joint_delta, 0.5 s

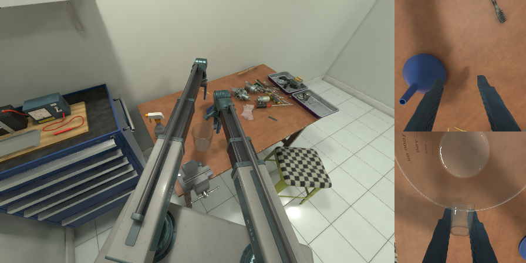R joints -23 73 138 0 -89 69, 616 74 884, 1 0 -100, 72 70 1, 22. L joints 5 192 233 0 -90 -5, 875 241 883, 0 0 -100, 0 100 0, 50. Torso joints 634. Camera 36 22 1579, 60 17 -78, 28 -96 0

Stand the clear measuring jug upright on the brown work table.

R533509508502499467478
